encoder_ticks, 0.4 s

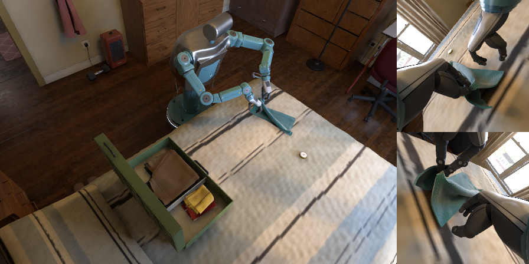R joints 72 1 -59 82 27 -77 32, 610 78 57, 0 0 -100, 86 50 0, 40, tips 15 20 124, 21 74 125, 4 74 125. L joints 92 55 -81 115 52 -60 47, 595 194 105, 5 -2 -100, -94 33 -5, 0, tips 15 -38 125, 24 -50 126, 5 -52 124. Torso joints 114. Base. Camera 1229 -1156 1409, -42 45 -79, 66 75 7
2869,2058,1374,2983,2353,1175,2414,40,15,20,124,21,74,125,4,74,125,3100,2677,1127,3357,2635,1368,2587,0,15,-38,125,24,-50,126,5,-52,124,114,0,0,2048

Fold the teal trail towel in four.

2854,2023,1339,2979,2258,1143,2557,40,15,19,124,21,74,125,4,74,125,3105,2686,1124,3344,2679,1409,2498,0,18,-60,117,19,-35,119,5,-48,122,113,0,0,2048
